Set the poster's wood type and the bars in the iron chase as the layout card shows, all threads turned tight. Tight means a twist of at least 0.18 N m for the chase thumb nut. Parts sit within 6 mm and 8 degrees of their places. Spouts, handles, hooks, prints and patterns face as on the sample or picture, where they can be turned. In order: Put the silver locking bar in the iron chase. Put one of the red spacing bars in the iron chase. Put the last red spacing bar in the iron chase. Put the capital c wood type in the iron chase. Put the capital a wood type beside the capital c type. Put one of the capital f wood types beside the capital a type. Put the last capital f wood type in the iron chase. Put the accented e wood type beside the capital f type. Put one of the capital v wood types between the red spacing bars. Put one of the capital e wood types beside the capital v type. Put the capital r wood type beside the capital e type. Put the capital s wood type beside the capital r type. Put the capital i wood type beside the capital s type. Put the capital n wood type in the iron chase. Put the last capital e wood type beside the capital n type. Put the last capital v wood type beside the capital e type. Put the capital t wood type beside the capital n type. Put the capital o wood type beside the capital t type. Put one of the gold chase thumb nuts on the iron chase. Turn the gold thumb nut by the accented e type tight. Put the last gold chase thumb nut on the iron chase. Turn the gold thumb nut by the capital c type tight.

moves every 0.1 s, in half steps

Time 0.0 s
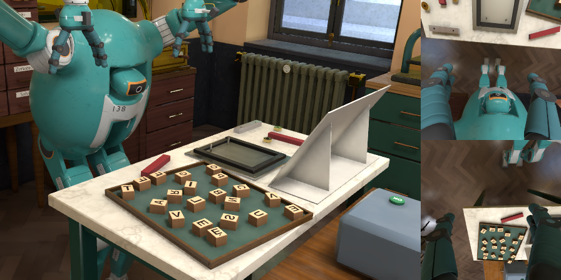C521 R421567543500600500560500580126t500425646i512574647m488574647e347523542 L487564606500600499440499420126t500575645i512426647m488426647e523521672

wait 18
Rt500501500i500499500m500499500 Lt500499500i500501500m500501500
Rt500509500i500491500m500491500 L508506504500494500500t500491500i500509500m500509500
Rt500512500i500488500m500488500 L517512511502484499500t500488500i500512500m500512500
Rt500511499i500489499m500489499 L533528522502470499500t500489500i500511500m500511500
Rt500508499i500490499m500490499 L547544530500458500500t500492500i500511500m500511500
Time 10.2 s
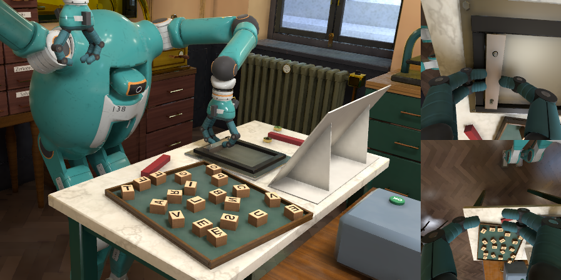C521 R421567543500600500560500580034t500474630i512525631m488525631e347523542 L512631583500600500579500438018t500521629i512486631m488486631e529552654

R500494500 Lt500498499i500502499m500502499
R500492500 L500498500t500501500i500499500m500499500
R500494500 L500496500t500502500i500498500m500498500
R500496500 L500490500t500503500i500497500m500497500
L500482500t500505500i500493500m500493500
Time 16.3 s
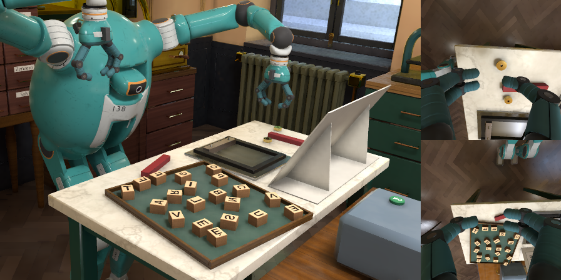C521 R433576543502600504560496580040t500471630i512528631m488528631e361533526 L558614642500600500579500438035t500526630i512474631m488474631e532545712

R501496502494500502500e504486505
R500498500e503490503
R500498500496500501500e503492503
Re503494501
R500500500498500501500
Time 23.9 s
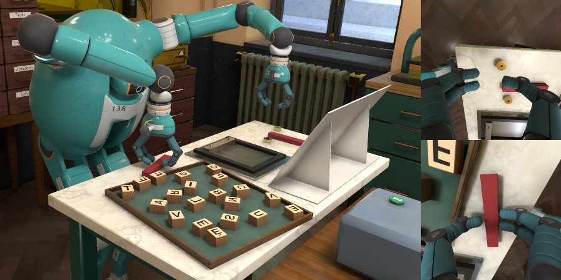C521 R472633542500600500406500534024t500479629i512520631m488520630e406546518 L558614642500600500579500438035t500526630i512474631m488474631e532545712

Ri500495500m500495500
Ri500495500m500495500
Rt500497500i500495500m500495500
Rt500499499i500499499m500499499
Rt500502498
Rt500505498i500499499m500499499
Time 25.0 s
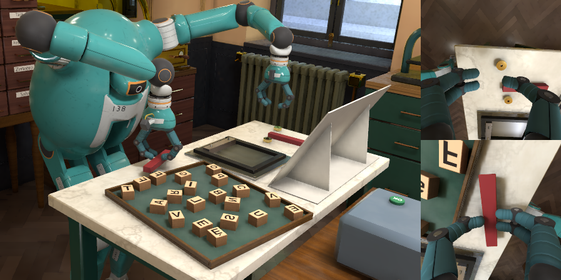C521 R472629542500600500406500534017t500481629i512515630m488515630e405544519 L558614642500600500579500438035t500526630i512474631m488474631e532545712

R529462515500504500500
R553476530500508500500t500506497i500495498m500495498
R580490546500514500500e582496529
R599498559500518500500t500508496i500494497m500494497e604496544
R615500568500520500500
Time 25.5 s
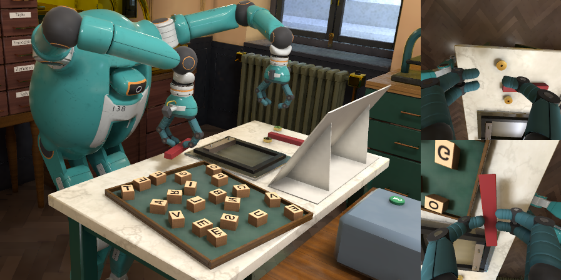C521 R488622552500600500410500543017t500482630i512515631m488515631e422542525 L558614642500600500579500438035t500526630i512474631m488474631e532545712

R622500570499522498500
R620504571499522498500t500509495i500492497m500493497
R612510565499520498500
R596514558499516498500t500510494i500492496m500492496
R575514544499512498500
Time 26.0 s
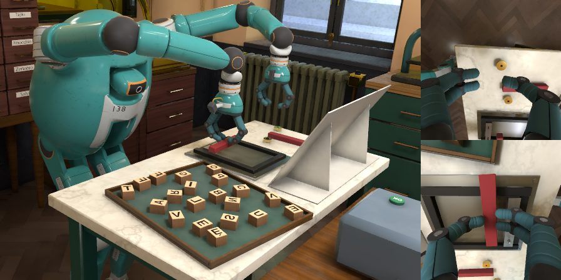C521 R519624570500600500419499559016t500482630i512515631m488515631e450549546 L558614642500600500579500438035t500526630i512474631m488474631e532545712

R548512528499508498500
R525508512499504498500
hold
hold
hold
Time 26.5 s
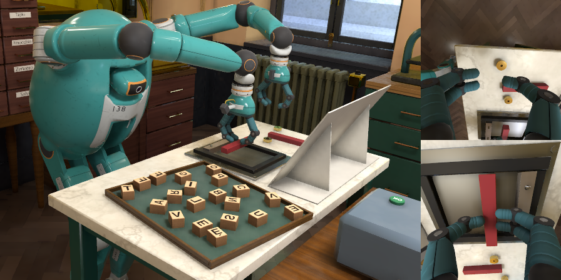C521 R526625574500600500421500562016t500482630i512515631m488515631e456552553 L558614642500600500579500438035t500526630i512474631m488474631e532545712

R500502500503502497500
R499508498508502493500
R497510497509502495500
R497510497
R497508499
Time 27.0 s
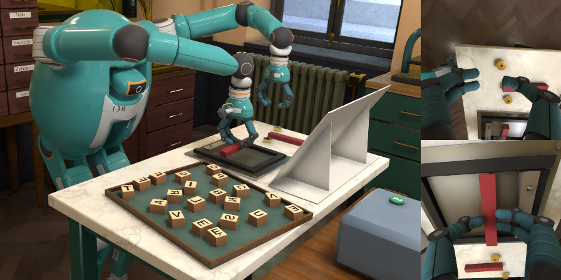C521 R526627573503600505422500563016t500482630i512515631m488515631e454553549 L558614642500600500579500438035t500526630i512474631m488474631e532545712

R497506497
hold
R499502498
R500506500496500501500
R500508500495500504500
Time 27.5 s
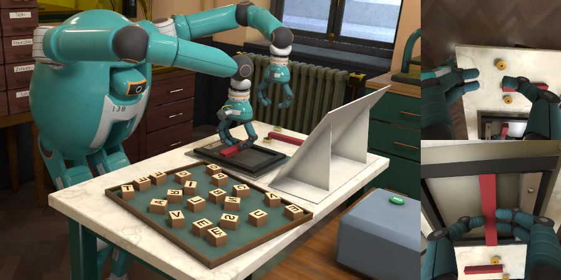C521 R525629573503600504422500563016t500482630i512515631m488515631e454553549 L558614642500600500579500438035t500526630i512474631m488474631e532545712

R500506500493500505500
R503508501495500504500
R503508501497500503500
R500506500
hold
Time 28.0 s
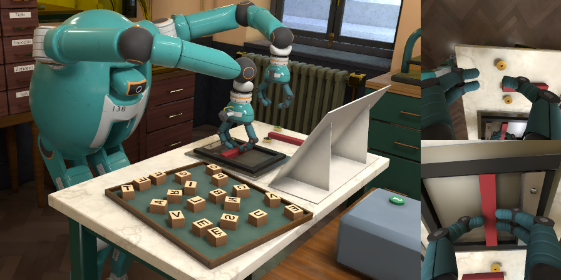C521 R525631573500600500422500563016t500482630i512515631m488515631e456554552 L558614642500600500579500438035t500526630i512474631m488474631e532545712

hold
Rt500508495i500494497m500494497
Rt500503498i500498499m500498499
R500498500t500499500i500501500m500501500
R500496500t500498500i500502500m500502500
R500490500t500496500i500504500m500504500
R501484502t500495500i500507500m500506500
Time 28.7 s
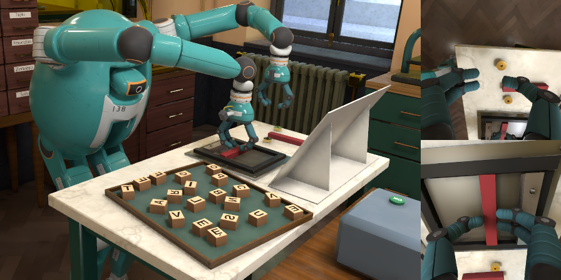C521 R525630573500600500422500563020t500480630i512517631m488517631e456554552 L558614642500600500579500438035t500526630i512474631m488474631e532545712

R501466502
R500448500i500503500
R498444501
R498454501m500501500
R500468500t500501500
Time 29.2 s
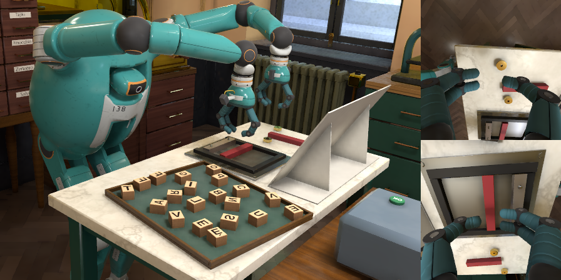C521 R525618573500600500422500563029t500476630i512522631m488522631e454548552 L558614642500600500579500438035t500526630i512474631m488474631e532545712

R500484500t500501500
hold
hold
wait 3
B502498502
B508492506
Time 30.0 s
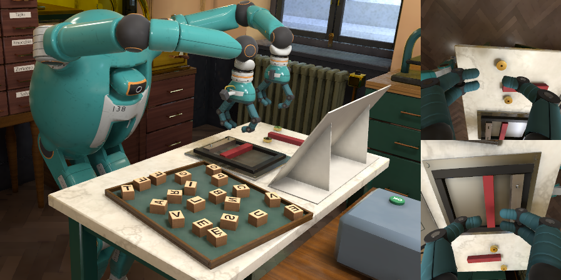C521 R525616573500600500422500563028t500477630i512522631m488522631e454547552 L558614643500600500579500439035t500526630i512474631m488474631e532545712

R501500497 B517484512
B525476517
B530472521
B531471522
B529472521
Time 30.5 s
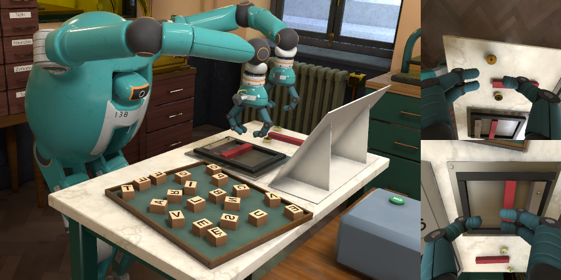C521 R534616563500600500418500558028t500477630i512522631m488522631e464547538 L562614634500600500583500444035t500526630i512474631m488474631e531545702

B524477517
B517485512
B508493506
hold
hold
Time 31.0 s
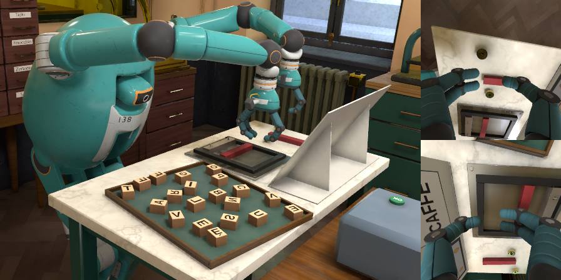C521 R540616557500600500416500554028t500477630i512522631m488522631e471547530 L565615630500600500585500447035t500526630i512474631m488474631e531545696

hold
hold
hold
hold
hold
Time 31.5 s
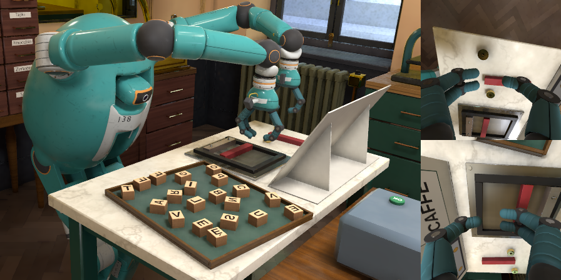C521 R539616558500600500416500554028t500477630i512522631m488522631e471547530 L565614630500600500585500447035t500526630i512474631m488474631e531545697

R492492490 L501500496500510500500t500498499i500501499m500501499
R483482474 L503500490500524500500t500495498i500504498m500504498
R466470452 L504500482500546500500t500497500i500504500m500504500
R449466433 L503500473500568500500t500497499i500503499m500503499
R433474411 L505500465500592500500t500493497i500505498m500505498
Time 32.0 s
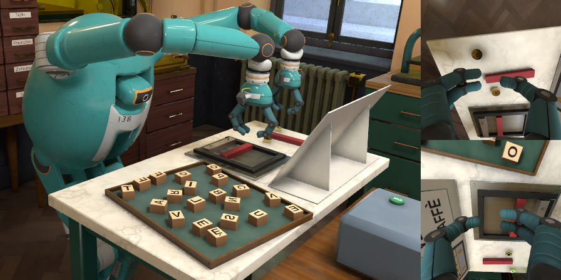C521 R532610548500600500416500555028t500477630i512522631m488522631e463542520 L565614626500600500563500422028t500523629i512478630m488478630e533546693

R423486395 L507502459500606500500t500501501i500500501m500500501e515508465
R419496388 L508510457500612500500t500500501i500502500m500502500e514506461
R419500388 L508518457498612501500t500504502i500498501m500498501
R419508390 L506532464498600501500
R423510393 L507540470500580500500
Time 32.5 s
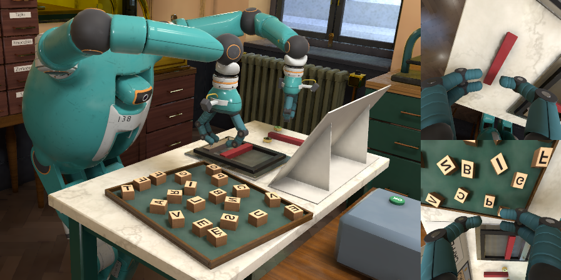C521 R510609519500600500416500554028t500477630i512522631m488522631e439540499 L567618615500600500470500405027t500523629i512479630m488479630e537550684

R431522405e420508458 L504534480500556500500
R446526424e437508471 L502522487500534500500
R463522447e460508482 L502510495499516498500
R478516467500500500500
R491508486
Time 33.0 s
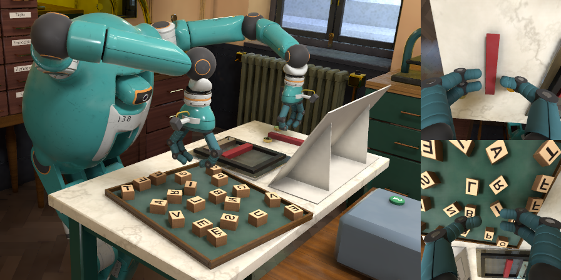C521 R497614501500600500416500554028t500477630i512522631m488522631e424543491 L568624612501600500443500418028t500523629i512478630m488478630e538553680

R497504497
hold
hold
L502512499
L502526499
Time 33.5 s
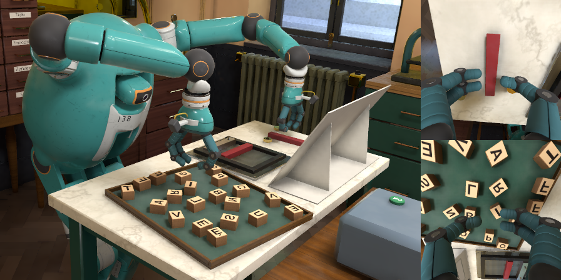C521 R496614500500600500416500554028t500477630i512522631m488522631e423543491 L568626612500600500443500418028t500523629i512478630m488478630e538553680

L502532499
L504528499
L502522499
L500514500
L500506500
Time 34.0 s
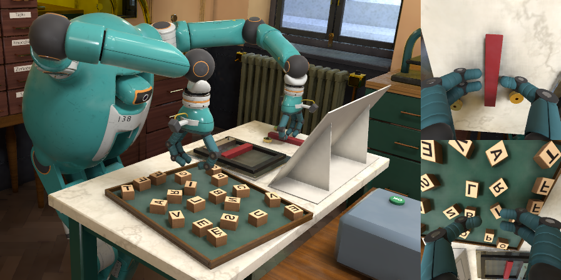C521 R497614500500600500416500554028t500477630i512522631m488522631e423543491 L568632612500600500443500418028t500523629i512478630m488478630e539556679

hold
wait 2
Lt500494500i500504500m500504500
hold
Li500504500m500504500
Lt500497500i500504500m500504500
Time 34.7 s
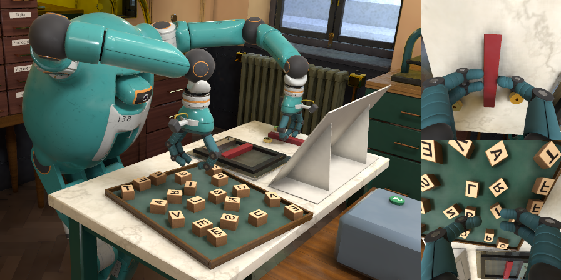C521 R497614500500600500416500554028t500477630i512522631m488522631e423543491 L568632612500600500443500418019t500518629i512482630m488482630e539556679

Li500504500m500504500
Lt500502500i500500501m500500501
Lt500499498i500502499m500501499
Li500501499
L499496498t500497499i500503499m500503499
L500488500
L500474500
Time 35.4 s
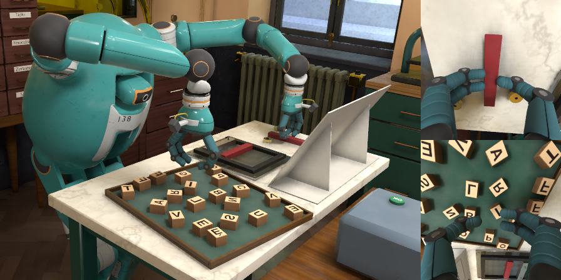C521 R497615500500600500416500554028t500477630i512522631m488522631e423543491 L568631612500600500443500418017t500518629i512484630m488484630e539556679

L497458499t500497499i500503499m500503499
L492454490500492500500t500496498e497476497
L485462476501478502500t500495498i500504499m500504499e497476486
L471476453501458502500t500494497i500504498
L457490430500438500500i500505498m500505498
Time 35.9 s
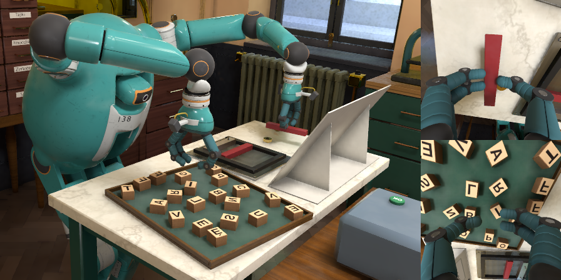C521 R497614500500600500416500554028t500477630i512522631m488522631e423543491 L565621607500600500458500409017t500518630i512484631m488484631e538551676

L441500410500420500500t500493496i500506497m500506497
L435500398499408498500
L432500390499402498500e495490406
L432504390500400500500t500491495i500507497m500507497e489492400
L436508402500408500500e484494404
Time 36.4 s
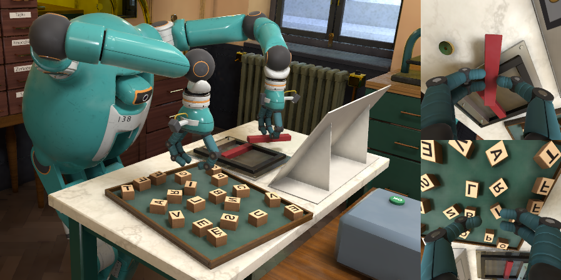C521 R497614500500600500416500554028t500477630i512522631m488522631e423543491 L549621582500600500530500405017t500518630i512484631m488484631e538549653

L445516415500420500500
L458516434499438498500
L475512458499460498500t500490494i500508496m500508496
L486506479500478500500
L495502493498492501500
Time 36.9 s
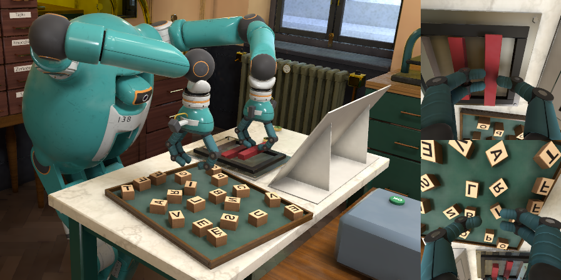C521 R497614500500600500416500554028t500477630i512522631m488522631e423543491 L537624564500600500578500437017t500517630i512484631m488484631e534550638

hold
hold
L500500500500500500500
L500500500504500499500
L502504499509500495500
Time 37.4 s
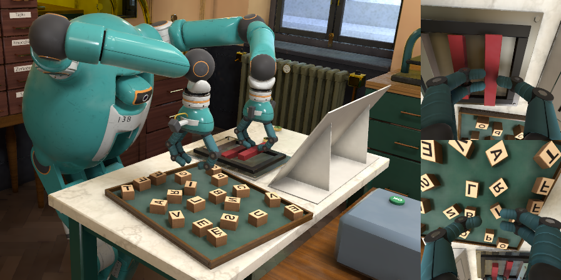C521 R497614500500600500416500554028t500477630i512522631m488522631e423543491 L537625564500600501578500438017t500517630i512484631m488484631e534550637

L501506497508500493500
L499508498
L497508499
L497506497502500499500
L497504497
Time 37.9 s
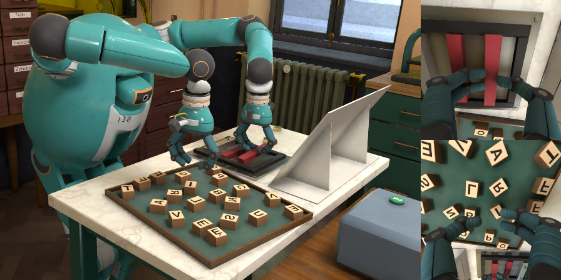C521 R497614500500600500416500554028t500477630i512522631m488522631e423543491 L537626564504600505578500438017t500517630i512484631m488484631e532551634

L499502496498500501500
L500504500497498503500
L501506502495500504500
L501508502493500505500
L503508501495500504500
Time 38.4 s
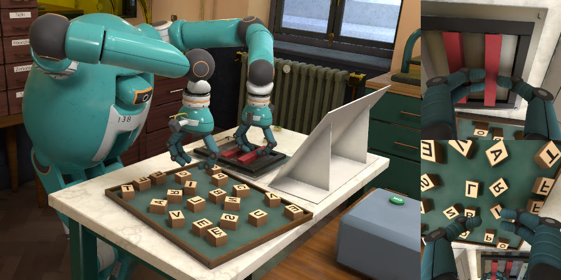C521 R497614500500600500416500554028t500477630i512522631m488522631e423543491 L537628564501600501579500438017t500517630i512484631m488484631e533552636

L501506502497500503500
L500506500
hold
hold
hold
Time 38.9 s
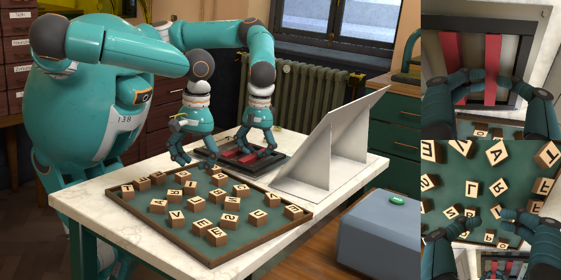C521 R497614500500600500416500554028t500477630i512522631m488522631e423543491 L537629564500600500579500438017t500517630i512484631m488484631e534553637

R509492501500492500500t500495500i500505500m500505500 Lt500495497i500504498m500504498
R520484504500480500500 L500498500t500499500i500501500m500501500
R539484510500462500500 Lt500502500i500498500m500498500
R558490516500446500500 L500496500t500503500i500497500m500497500
R577508520500428500500 L500492500t500505500i500495500m500495500
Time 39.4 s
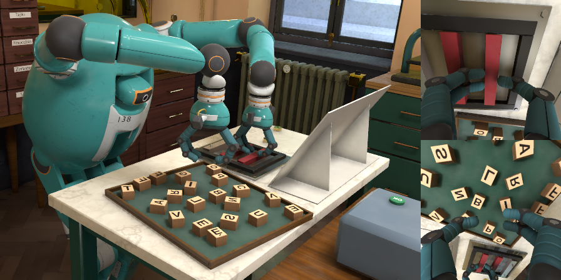C521 R507612502500600500403500524038t500472630i512527631m488527631e431544493 L537628564500600500579500438021t500520630i512482631m488482631e534553637

R588526520500418500500e585528536 L501484502t500505500i500495500m500495500
R581542519498424501500e581532539 L501466502t500503500
R569544516497436499500e568536536 L504448505
R546536511499454498500e545526527 L515446520
R527522505499472498500e527516516 L528454539
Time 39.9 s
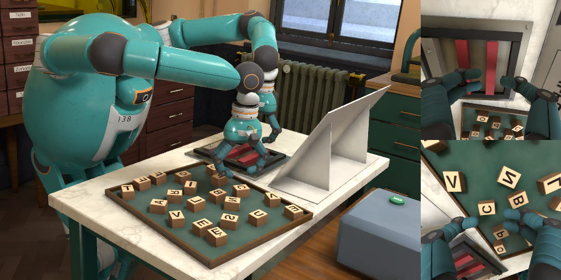C521 R524622506500600500406500467038t500472630i512527631m488527631e450552503 L539617567500600500579500438029t500523630i512478631m488478631e534547640

R513510502499486498500 L545470563
L561486583
L572494598
L575500605
L578502608
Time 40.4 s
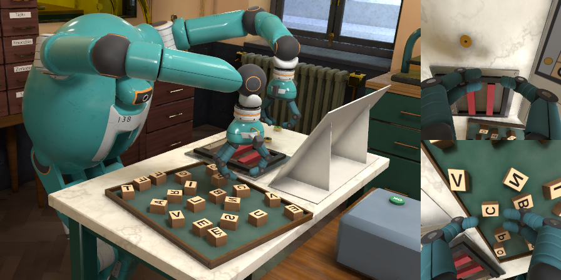C521 R525622506500600500407500463038t500472630i512527631m488527631e451553504 L557614591500600500579500438029t500523630i512478631m488478631e538546661

L580500608e500502580
L579500606e496502573
L574500603e495504563
R500502500 L566502591e494506551
L555500574500500500500e494506538
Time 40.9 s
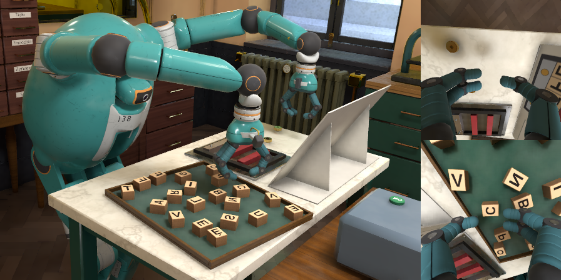C521 R525623507500600500407500463038t500472630i512527631m488527631e451553504 L577615618500600500578500438029t500523630i512478631m488478631e537547680

L539502550e497506522
L523498530e498498511
L509500514
L503498503
hold
hold
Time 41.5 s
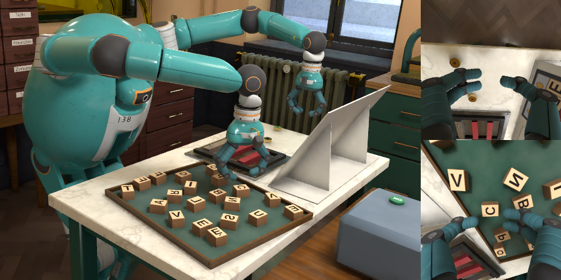C521 R525623506500600500407500463038t500472630i512527631m488527631e451553504 L582614624500600500578500438029t500523630i512478631m488478631e536547683

R502512499
R504524499
R504530499
R502528499
R502520499
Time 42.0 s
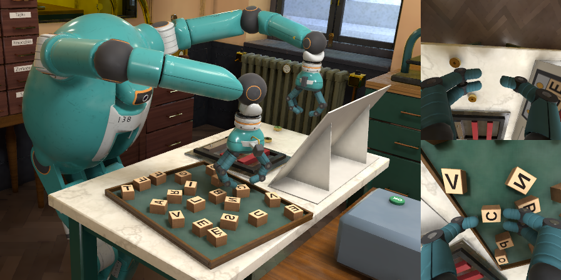C521 R526628506500600500407500463038t500472630i512527631m488527631e452556504 L582614624500600500579500438029t500523630i512478631m488478631e536547683

R500512500
hold
hold
hold
Rt500506500i500495500m500495500
hold
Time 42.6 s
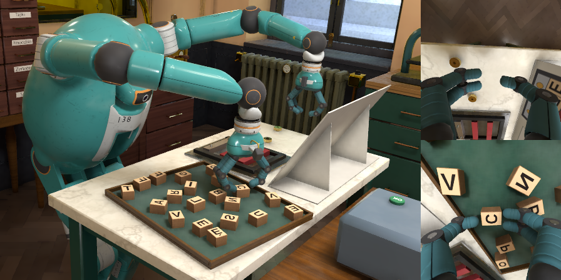C521 R526630506500600500407500463036t500473630i512526631m488526631e452557504 L582614624500600500579500438029t500523630i512478631m488478631e536547683

Rt500505500i500494500m500495500
Ri500494500m500495500
Rt500498499i500499499m500499499
Rt500501498i500498498m500498499
R500498500
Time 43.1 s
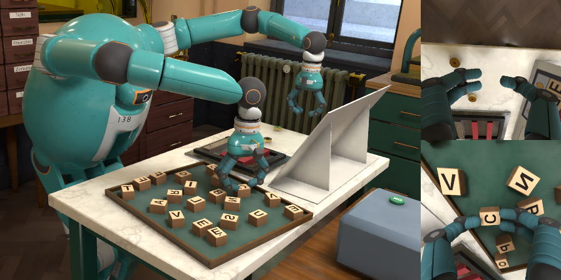C521 R526630506500600500407500463028t500476629i512521630m488521630e452557504 L582614624500600500579500438029t500523630i512478631m488478631e536547683

R500488500t500504499i500496499m500497499
R500472500m500496499
R499456503t500505498i500495499
R498454511500490500500t500506497i500495498m500495498
R493464523501474502500t500507497i500494498
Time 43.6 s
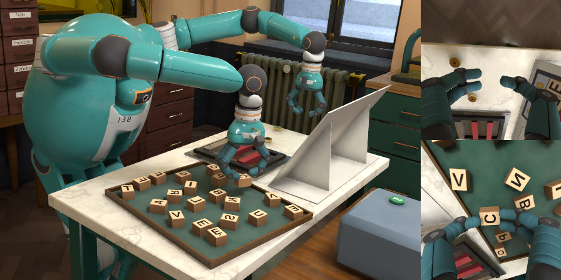C521 R526622507500600500408500461028t500476630i512520631m488521630e451553504 L582614624500600500579500438029t500523630i512478631m488478631e536547683

R489478546501452502500m500494498
R482490570500432500500
R478498588500412500500t500509496i500493497m500493497
R474502602501398502500e505490507
R474502608501392502500t500510495i500492497m500492497e511488513
